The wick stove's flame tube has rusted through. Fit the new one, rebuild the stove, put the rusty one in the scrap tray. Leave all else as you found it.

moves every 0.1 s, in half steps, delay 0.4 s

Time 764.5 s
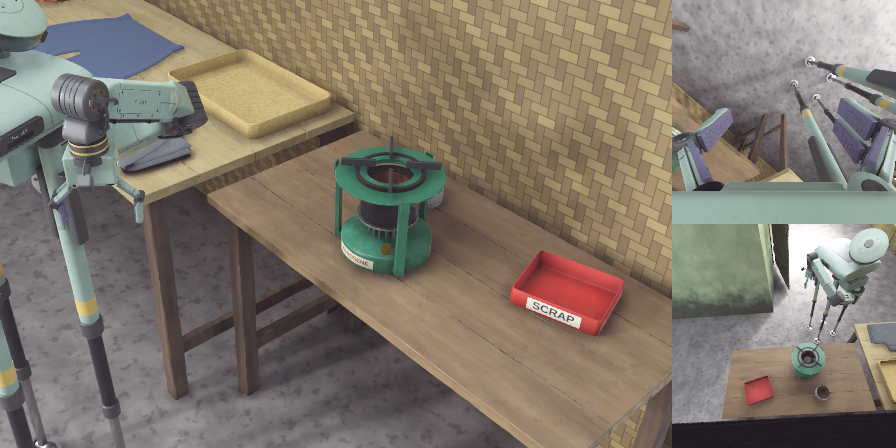C535 R399710543500600500400499491120e423692619

hold
R500494500
R500482500e500482500
R500464500e500464500
R500452500e500454500
R500448500e497452500
R500454500e499456499
R500458500e500460500
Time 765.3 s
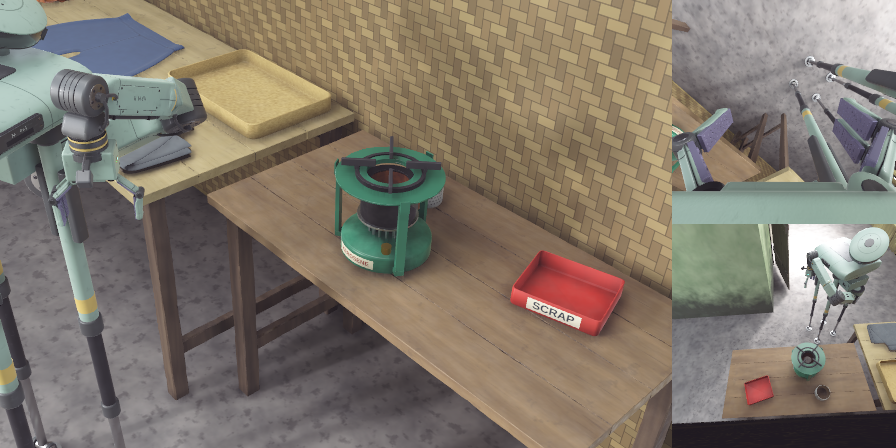C535 R399707543500600500400499491120e423690619

R500466500e501462501
R500480500e504472501
hold
R500500500
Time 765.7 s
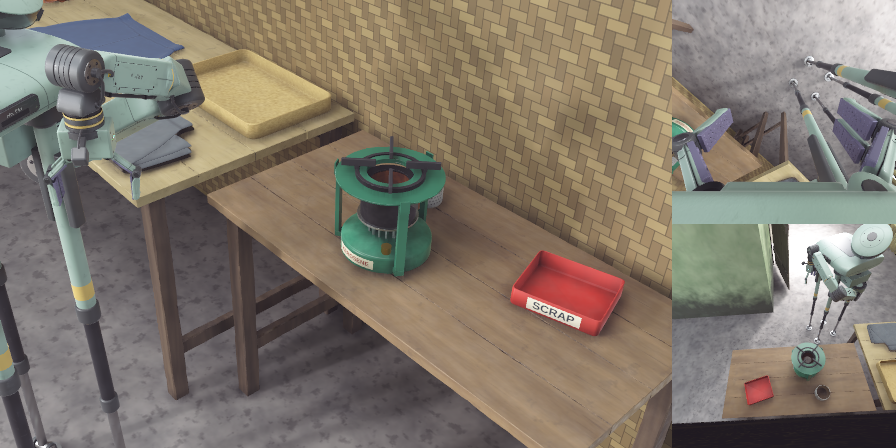C535 R399696543500600500400499491120e423680619

hold
hold
hold
B500498500
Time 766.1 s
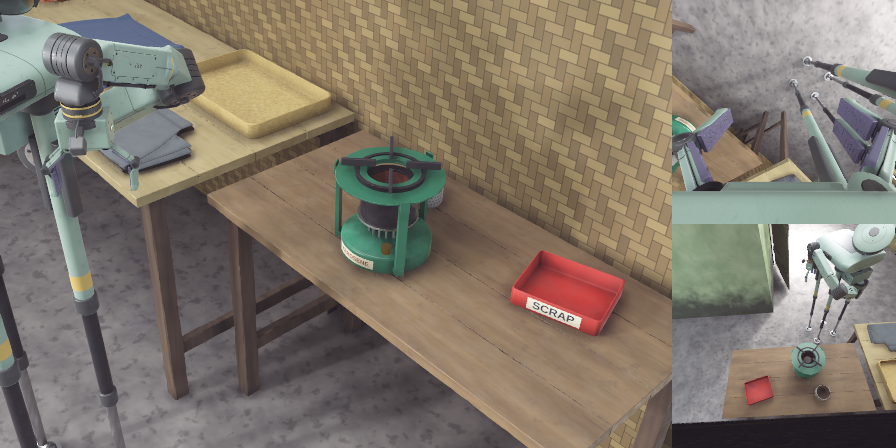C535 R399693543500600500400499491120e423674619

B500492500
B500483500
B500475500
B500469500
B500465500
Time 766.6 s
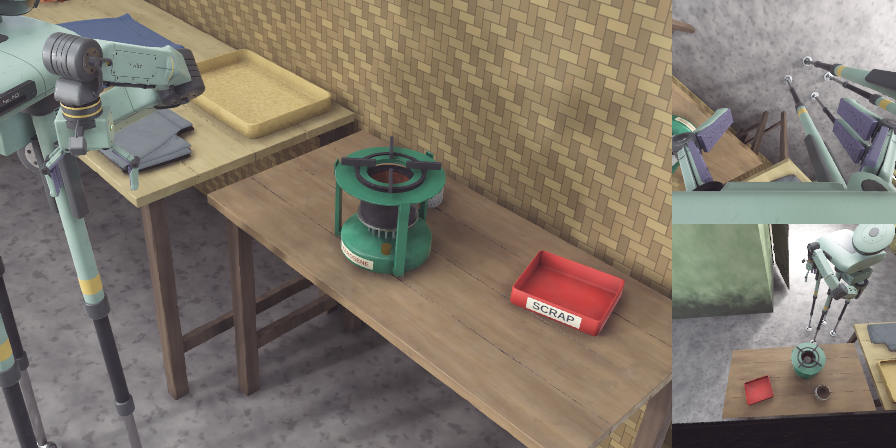C535 R399692543500600499400500491120e423674619

B500464500
B500465500
B500469500
B500474500
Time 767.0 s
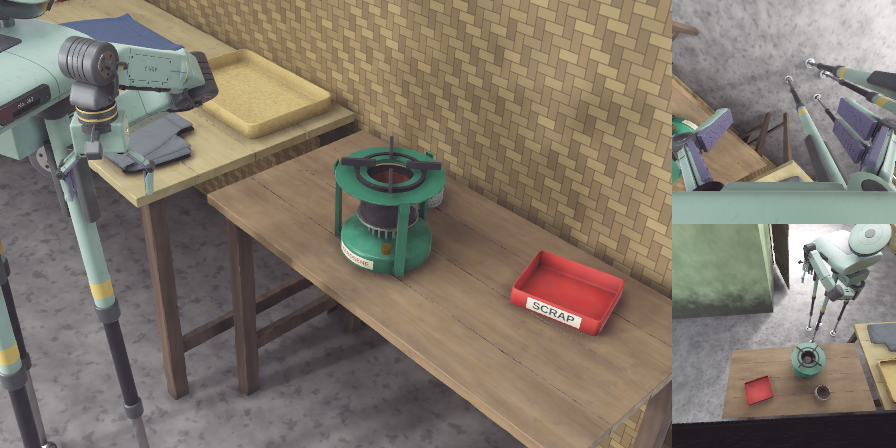C535 R408692539500600499400500491120e432674615

B500482500
B500490500
hold
hold
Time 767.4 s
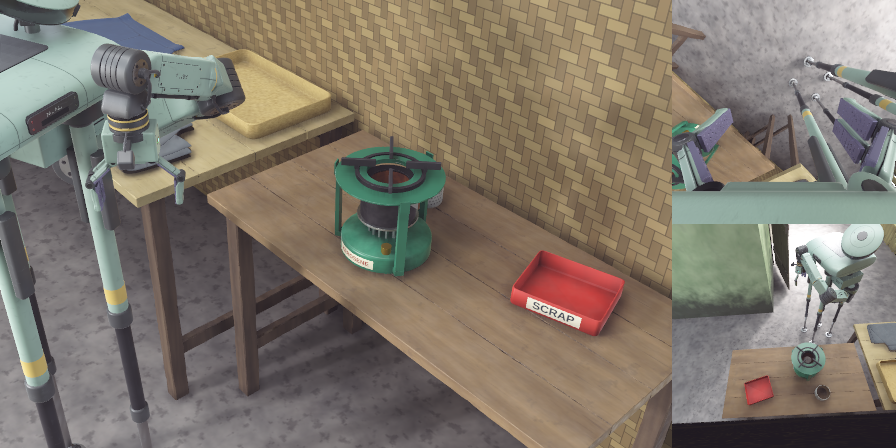C535 R422692532499600500400499491120e446674608

hold
hold
hold
R511500506497496500476
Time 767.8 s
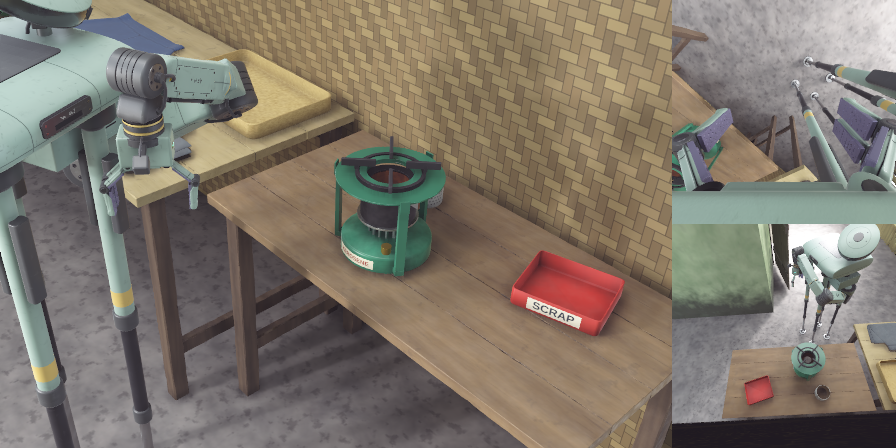C535 R426692530499600500400499491120e451674606

R526502514494492497500
R551504528489484494500
R571506536484476493500
R582506545482472493500
